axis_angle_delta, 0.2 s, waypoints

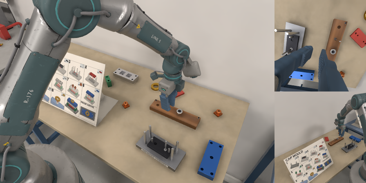R 600 -69 147, -1 0 -100, 98 18 -1, 22. Base. Camera 154 -426 758, 45 57 -69, 75 -66 -6

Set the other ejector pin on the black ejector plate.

position: 3.8 3.1 -0.6; rotation: 0.58 -0.80 0.12 0.5
base: 0.0 0.0 0.0
